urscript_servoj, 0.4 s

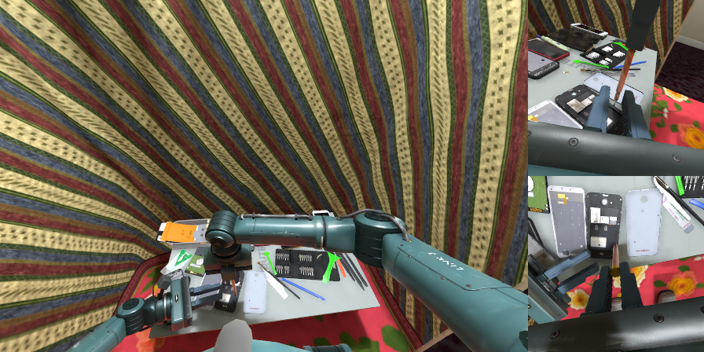R joints 60 7 -87 84 61 -86 77, 398 43 394, -1 0 -100, 1 -100 0, 12. L joints 9 34 -43 75 135 -48 64, 395 92 332, 25 -94 -21, -97 -26 0, 17. Torso joints 13. Base. Camera 115 -10 955, 79 -9 -61, -12 -99 0
servoj([1.0454, 0.1148, -1.5254, 1.4633, 1.0625, -1.5007, 1.3481]) # right
rq_move(228) # right
servoj([0.1637, 0.6002, -0.7513, 1.3027, 2.3528, -0.8386, 1.1094]) # left
rq_move(215) # left
set_torso([0.013])
set_base([0.000, 0.000, 0.0000])

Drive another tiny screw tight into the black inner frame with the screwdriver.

servoj([1.0417, 0.1204, -1.5271, 1.4655, 1.0594, -1.4966, 1.3472]) # right
rq_move(255) # right
set_base([0.000, 0.000, 0.0001])
